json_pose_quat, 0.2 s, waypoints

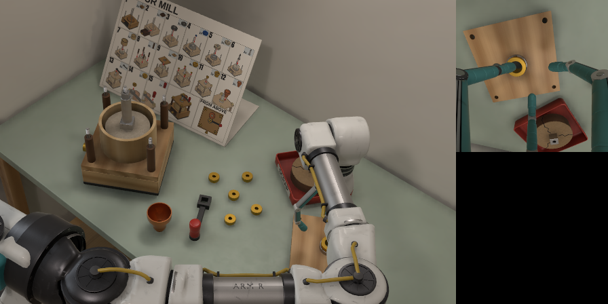R 588 -396 82, -1 1 -100, 33 94 0, 62, tips 0 -37 199, 32 19 200, -33 19 199. Camera -316 -581 1272, 61 29 -74, 50 -86 7
{"arm": {"position": [0.588, -0.396, 0.082], "rotation": [0.004, -0.166, -0.986, -0.002], "gripper": 0.062, "thumb": [0.000, -0.037, 0.199], "index": [0.032, 0.019, 0.200], "middle": [-0.033, 0.019, 0.199]}}

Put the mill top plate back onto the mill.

{"arm": {"position": [0.590, -0.425, 0.060], "rotation": [-0.001, -0.191, -0.981, -0.002]}}
